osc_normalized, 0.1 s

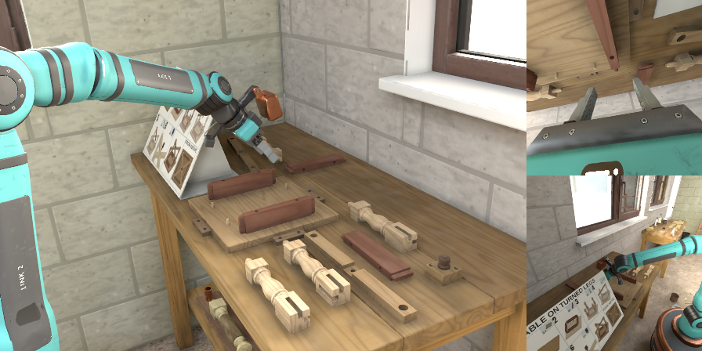R 625 439 114, 59 11 -80, -18 98 0, 65. Base. Camera 333 -767 570, 21 90 -39, 97 -25 -7

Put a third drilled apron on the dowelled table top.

[0.137, 0.056, -0.001, -0.005, 0.021, -0.005, -0.18, 0.000, 0.000, 0.000]
